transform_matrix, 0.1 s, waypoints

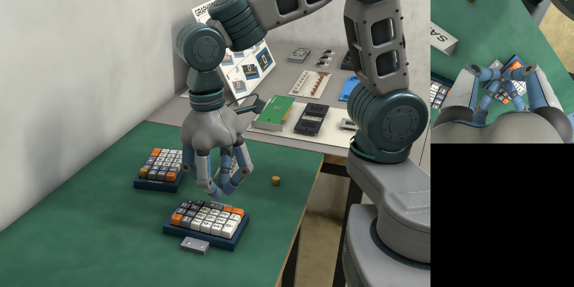R 400 -87 65, -13 5 -99, 35 94 0, 17, tips 0 -19 155, 17 0 153, 0 17 154, -17 0 154. Base. Camera 405 638 530, 0 -89 -46, -100 -1 1
matrix: -0.926 0.352 -0.135 0.400 0.348 0.936 0.051 -0.087 0.144 0.000 -0.990 0.065; gripper: 0.017; thumb: 0.000 -0.019 0.155; index: 0.017 0.000 0.153; middle: 0.000 0.017 0.154; ring: -0.017 0.000 0.154
base: 0.000 0.000 0.000

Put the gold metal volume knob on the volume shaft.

matrix: -0.923 0.355 -0.148 0.362 0.351 0.935 0.054 -0.122 0.157 -0.002 -0.988 0.068; gripper: 0.032; thumb: 0.000 -0.026 0.157; index: 0.025 0.000 0.157; middle: 0.000 0.025 0.157; ring: -0.026 0.000 0.157
